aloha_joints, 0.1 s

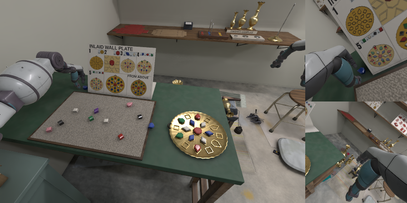R joints 55 91 -21 102 -95 64 -167, 643 -613 1140, 0 0 -100, 100 0 0, 119, tips 21 -13 152, 30 130 154, 6 130 155. L joints 89 34 -52 52 58 -56 -3, 1005 372 911, 4 4 -100, -98 21 -3, 19, tips 21 -30 153, 23 -86 155, 9 -54 93. Torso joints 467. Base. Camera 206 -9 1434, 74 -8 -67, -11 -99 0
[1.554, 0.590, -0.901, 0.910, 1.013, -0.970, -0.047, 0.16, 0.021, -0.030, 0.153, 0.023, -0.086, 0.155, 0.009, -0.054, 0.093, 0.969, 1.589, -0.363, 1.787, -1.660, 1.112, -2.908, 1.00, 0.021, -0.013, 0.152, 0.030, 0.130, 0.154, 0.006, 0.130, 0.155, 0.467, 0.000, 0.000, 0.000]

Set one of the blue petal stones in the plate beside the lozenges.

[1.558, 0.566, -0.905, 0.879, 0.992, -0.949, -0.042, 0.16, 0.021, -0.030, 0.153, 0.022, -0.086, 0.155, 0.009, -0.054, 0.093, 0.968, 1.592, -0.365, 1.788, -1.657, 1.109, -2.908, 1.00, 0.021, -0.013, 0.152, 0.030, 0.130, 0.154, 0.006, 0.130, 0.155, 0.467, 0.000, 0.000, 0.000]
